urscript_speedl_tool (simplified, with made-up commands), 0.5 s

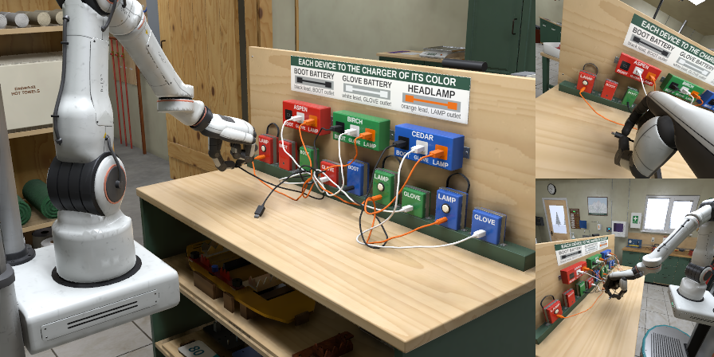R -93 476 1629, 8 96 28, 91 -18 37, 0, tips 25 52 155, 26 76 157, 9 64 88, -15 62 79, -32 60 72. Base. Camera 570, -1 30 95, 100 2 0

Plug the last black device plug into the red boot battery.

speedl(in_tool([0.041, 0.021, 0.078, -0.20, -0.13, 0.63]), a=5)
rq_move(255)
set_thumb([0.000, 0.000, 0.000])
set_index([0.000, 0.000, 0.000])
set_middle([0.000, 0.000, 0.000])
set_ring([0.000, 0.000, 0.000])
set_little([0.000, 0.000, 0.000])
set_base([0.000, 0.000, 0.000])
